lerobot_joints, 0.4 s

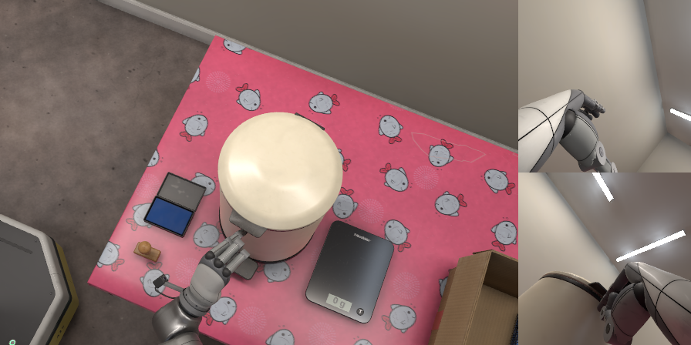R joints -35 46 31 72 -148 -55 -149, 331 -768 320, 94 -34 -10, 9 -3 100, 0, tips 22 47 87, 19 52 135, 6 48 80, -11 43 71. L joints 49 25 -14 125 37 -43 104, 614 23 768, 4 -98 17, -95 -9 -30, 104, tips 9 10 133, 25 -112 135, 7 -113 135, -11 -113 131. Torso joints 841. Camera 68 -841 1451, 33 8 -94, 38 -92 6
{"right_j1.pos": -34.5, "right_j2.pos": 45.8, "right_j3.pos": 30.7, "right_j4.pos": 72.2, "right_j5.pos": -148.2, "right_j6.pos": -55.4, "right_j7.pos": -148.6, "right_grip.pos": 0, "right_thumb_x.pos": 22.5, "right_thumb_y.pos": 47.4, "right_thumb_z.pos": 86.7, "right_index_x.pos": 18.5, "right_index_y.pos": 51.9, "right_index_z.pos": 134.5, "right_middle_x.pos": 6.2, "right_middle_y.pos": 47.5, "right_middle_z.pos": 80.4, "right_ring_x.pos": -10.6, "right_ring_y.pos": 43.3, "right_ring_z.pos": 71.2, "left_j1.pos": 48.7, "left_j2.pos": 25.4, "left_j3.pos": -13.9, "left_j4.pos": 124.9, "left_j5.pos": 36.6, "left_j6.pos": -42.5, "left_j7.pos": 103.9, "left_grip.pos": 100, "left_thumb_x.pos": 8.8, "left_thumb_y.pos": 9.9, "left_thumb_z.pos": 133.1, "left_index_x.pos": 24.9, "left_index_y.pos": -112.5, "left_index_z.pos": 134.8, "left_middle_x.pos": 6.5, "left_middle_y.pos": -112.5, "left_middle_z.pos": 135.3, "left_ring_x.pos": -11.4, "left_ring_y.pos": -113.2, "left_ring_z.pos": 131.3, "t1.pos": 841.4}

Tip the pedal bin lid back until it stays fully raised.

{"right_j1.pos": -37.7, "right_j2.pos": 48.0, "right_j3.pos": 34.7, "right_j4.pos": 79.3, "right_j5.pos": -144.1, "right_j6.pos": -50.1, "right_j7.pos": -149.9, "right_grip.pos": 0, "right_thumb_x.pos": 22.2, "right_thumb_y.pos": 47.5, "right_thumb_z.pos": 86.7, "right_index_x.pos": 18.7, "right_index_y.pos": 49.7, "right_index_z.pos": 134.1, "right_middle_x.pos": 6.2, "right_middle_y.pos": 47.5, "right_middle_z.pos": 80.3, "right_ring_x.pos": -10.6, "right_ring_y.pos": 43.3, "right_ring_z.pos": 71.1, "left_j1.pos": 48.7, "left_j2.pos": 25.4, "left_j3.pos": -13.9, "left_j4.pos": 124.9, "left_j5.pos": 36.7, "left_j6.pos": -42.5, "left_j7.pos": 103.9, "left_grip.pos": 100, "left_thumb_x.pos": 8.8, "left_thumb_y.pos": 9.9, "left_thumb_z.pos": 133.1, "left_index_x.pos": 24.9, "left_index_y.pos": -112.5, "left_index_z.pos": 134.8, "left_middle_x.pos": 6.5, "left_middle_y.pos": -112.5, "left_middle_z.pos": 135.3, "left_ring_x.pos": -11.4, "left_ring_y.pos": -113.2, "left_ring_z.pos": 131.3, "t1.pos": 841.5}
